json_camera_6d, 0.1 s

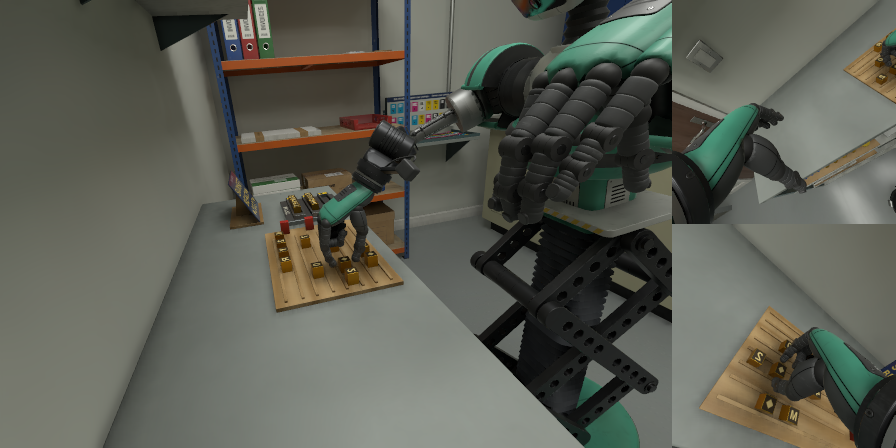R 15 62 597, 8 92 38, -97 17 -20, 16, tips 15 25 124, 16 69 126, 6 44 74, -10 40 66, -21 39 60. L 183 -28 250, 8 92 38, 98 -15 15, 96, tips 15 12 123, 21 -106 124, 4 -106 125, -12 -107 122, -28 -104 102. Camera 317, -8 -92 -37
{"right": {"position": [0.015, 0.062, 0.597], "rotation": [0.249, 0.346, -0.905, -0.965, 0.166, -0.202], "gripper": 0.016, "thumb": [0.015, 0.025, 0.124], "index": [0.016, 0.069, 0.126], "middle": [0.006, 0.044, 0.074], "ring": [-0.010, 0.040, 0.066], "little": [-0.021, 0.039, 0.060]}, "left": {"position": [0.183, -0.028, 0.250], "rotation": [-0.196, -0.357, 0.913, 0.977, -0.150, 0.151], "gripper": 0.096, "thumb": [0.015, 0.012, 0.123], "index": [0.021, -0.106, 0.124], "middle": [0.004, -0.106, 0.125], "ring": [-0.012, -0.107, 0.122], "little": [-0.028, -0.104, 0.102]}}

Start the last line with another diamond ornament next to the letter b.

{"right": {"position": [0.015, 0.062, 0.598], "rotation": [0.248, 0.346, -0.905, -0.965, 0.165, -0.202], "gripper": 0.014, "thumb": [0.015, 0.027, 0.124], "index": [0.015, 0.066, 0.125], "middle": [0.006, 0.044, 0.074], "ring": [-0.010, 0.040, 0.066], "little": [-0.021, 0.039, 0.060]}, "left": {"position": [0.184, -0.028, 0.251], "rotation": [-0.196, -0.357, 0.913, 0.977, -0.150, 0.151], "gripper": 0.096, "thumb": [0.015, 0.012, 0.123], "index": [0.021, -0.106, 0.124], "middle": [0.004, -0.106, 0.125], "ring": [-0.012, -0.107, 0.122], "little": [-0.028, -0.104, 0.102]}}
